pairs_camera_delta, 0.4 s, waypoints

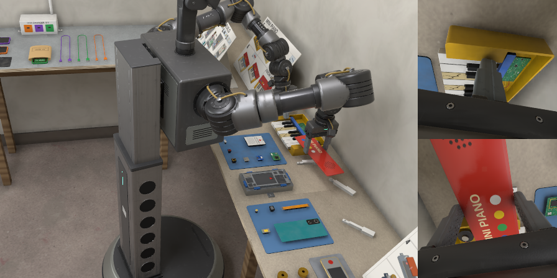R 404 35 1666, -8 79 60, -94 14 -30, 73. L 330 -101 1887, 17 93 32, 96 -23 16, 0. Base. Camera 1071, 8 -80 -60

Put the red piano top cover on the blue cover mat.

R: position x=-14 y=+76 z=-71 rotation rx=+0.4 ry=-6.4 rz=-4.7 grip=-9 | L: position x=+0 y=+0 z=+0 grip=+1 | base forward=+0 left=+0 turn_left=+0.0
